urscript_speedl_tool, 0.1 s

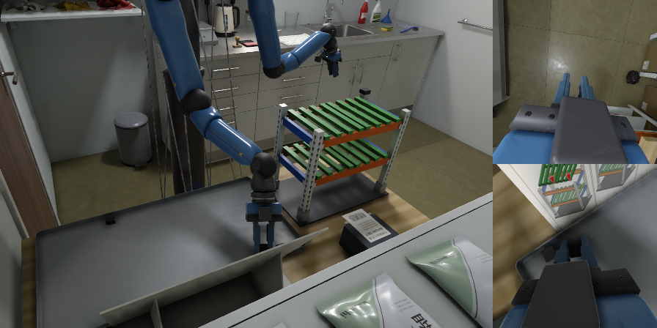R 83 708 647, 4 81 -59, -100 0 -7, 25. L 470 557 1684, 34 92 19, 44 2 -90, 22. Base. Camera 730, 3 56 83, 100 -5 0

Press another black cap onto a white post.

speedl(in_tool([0.031, -0.003, -0.042, 0.00, 0.00, 0.00]), a=5) # right
rq_move(255) # right
speedl(in_tool([0.000, 0.000, 0.000, 0.00, 0.00, 0.00]), a=5) # left
rq_move(197) # left
set_base([0.000, 0.000, 0.00])
